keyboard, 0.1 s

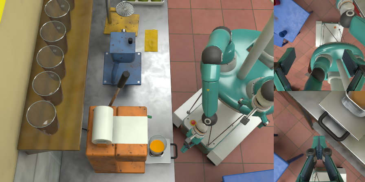R 245 1565 436, -42 81 -41, -71 -2 70, 0. L 455 1182 464, 0 100 0, -67 0 74, 96. Camera 1621, 0 90 44, 100 0 0

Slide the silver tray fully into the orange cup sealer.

R> a3 f8 i1 q1 l1
